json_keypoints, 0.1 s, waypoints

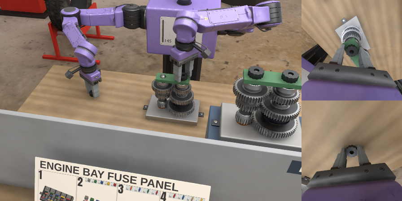R 427 -352 814, 0 0 -100, -59 -81 0, 35. L 478 42 992, 0 0 -100, 75 -66 -1, 44. Base. Camera 1388 94 1662, -74 -14 -66, -18 98 -1
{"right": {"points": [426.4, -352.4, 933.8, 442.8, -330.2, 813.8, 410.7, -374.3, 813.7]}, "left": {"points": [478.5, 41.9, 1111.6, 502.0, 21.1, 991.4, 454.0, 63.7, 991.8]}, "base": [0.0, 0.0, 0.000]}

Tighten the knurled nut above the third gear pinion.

{"right": {"points": [426.8, -351.6, 934.3, 433.4, -344.0, 814.3, 421.4, -360.4, 814.3]}, "left": {"points": [479.0, 42.5, 1112.2, 510.3, 40.0, 992.0, 446.4, 45.1, 992.4]}}
